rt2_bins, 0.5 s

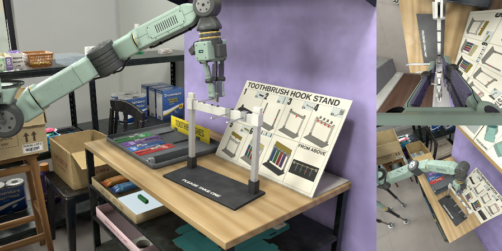R 787 -331 1123, 4 -13 -99, 96 28 1, 14. Base. Camera 221 -1261 1350, 44 85 -29, 89 -46 0

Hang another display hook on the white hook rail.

0 128 128 121 128 128 128 254 128 128 128
